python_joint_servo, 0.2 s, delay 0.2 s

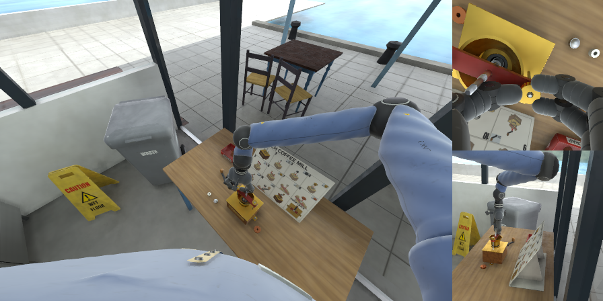R joints 81 13 -109 115 -74 -17 109, 518 71 165, -1 1 -100, 15 99 1, 10, tips 0 -18 157, 15 13 159, -15 16 159. Torso joints 895. Camera 131 18 946, 61 19 -77, 29 -96 0
arm.servo_j([1.416, 0.229, -1.905, 2.006, -1.287, -0.290, 1.910])
arm.gripper.move(0.010)
arm.move_thumb(0.000, -0.018, 0.157)
arm.move_index(0.015, 0.013, 0.159)
arm.move_middle(-0.015, 0.016, 0.159)
torso.move(0.895)

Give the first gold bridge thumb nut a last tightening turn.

arm.servo_j([1.417, 0.231, -1.906, 2.005, -1.283, -0.288, 1.875])
arm.gripper.move(0.000)
arm.move_thumb(0.000, -0.009, 0.152)
arm.move_index(0.015, 0.008, 0.155)
arm.move_middle(-0.015, 0.006, 0.154)
